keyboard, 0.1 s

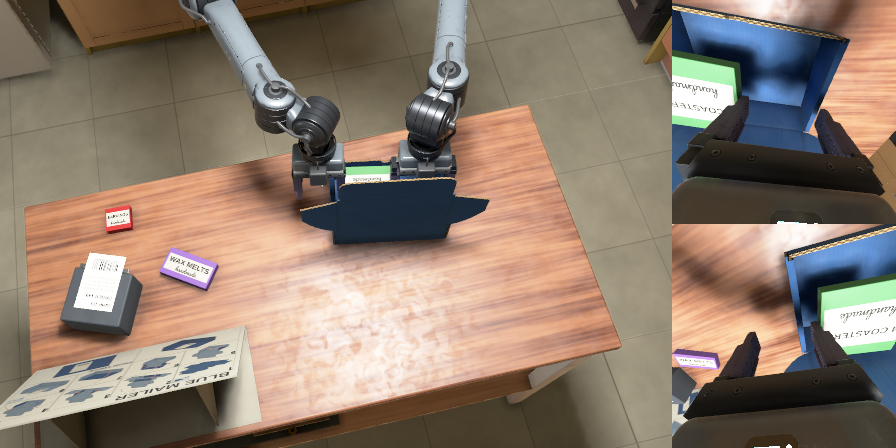R -60 1226 588, -1 99 -17, 100 1 1, 72. L 141 1225 592, 1 98 -17, 100 -1 1, 93. Base. Camera 1343, -2 92 39, 100 2 0

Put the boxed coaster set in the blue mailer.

R> d11 L> d12 w1
